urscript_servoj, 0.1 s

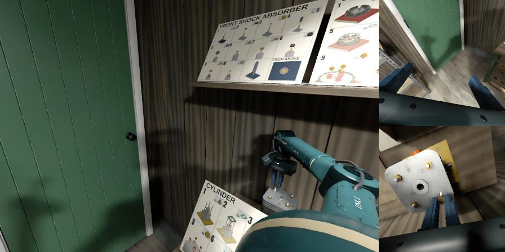R joints -44 79 54 48 -102 92 -128, 203 -779 248, 0 0 -100, 98 -21 0, 12. L joints 29 61 13 131 -92 83 -21, 418 265 499, 68 -51 -53, -73 -55 -41, 110. Torso joints 479. Base. Head -50 17. Camera 89 -71 693, 62 -73 -29, -76 -64 0
servoj([-0.7723, 1.3710, 0.9457, 0.8463, -1.7861, 1.5981, -2.2396]) # right
rq_move(227) # right
servoj([0.5108, 1.0671, 0.2285, 2.2833, -1.6008, 1.4417, -0.3609]) # left
rq_move(0) # left
set_torso([0.479])
set_base([0.000, 0.000, 0.0000])
set_head([-0.8710, 0.2954])

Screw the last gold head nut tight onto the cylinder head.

servoj([-0.7709, 1.3703, 0.9325, 0.8478, -1.7779, 1.5894, -2.2366]) # right
rq_move(254) # right
set_base([0.000, 0.000, -0.0005])
